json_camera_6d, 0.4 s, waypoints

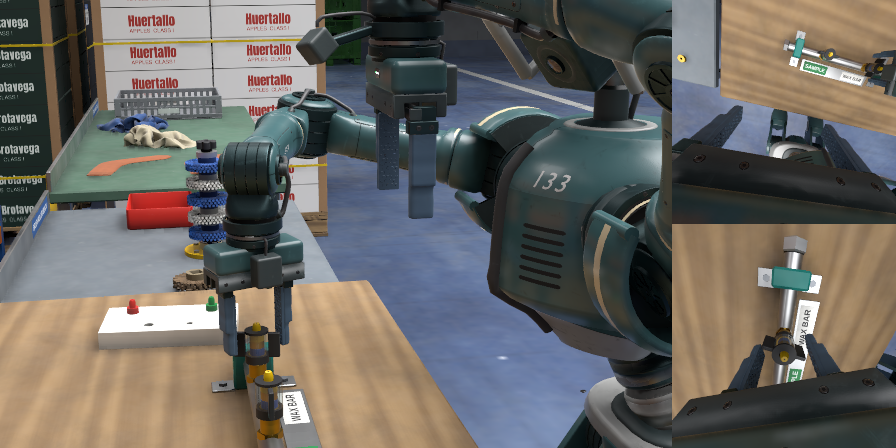R -96 138 1144, 1 97 25, 87 -13 47, 57. L 62 -31 867, 1 97 25, -18 -24 95, 110. Base. Camera 512, -1 -97 -25
{"right": {"position": [-0.096, 0.138, 1.144], "rotation": [-0.491, -0.214, 0.844, 0.871, -0.134, 0.473], "gripper": 0.057}, "left": {"position": [0.062, -0.031, 0.867], "rotation": [-0.984, 0.055, -0.172, -0.180, -0.242, 0.953], "gripper": 0.110}, "base": [0.000, 0.000, 0.000]}

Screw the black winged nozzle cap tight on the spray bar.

{"right": {"position": [-0.096, 0.137, 1.143], "rotation": [-0.938, -0.081, 0.337, 0.347, -0.238, 0.907], "gripper": 0.057}, "left": {"position": [0.062, -0.032, 0.867], "rotation": [-0.984, 0.055, -0.172, -0.180, -0.241, 0.954], "gripper": 0.110}, "base": [0.000, 0.000, 0.000]}
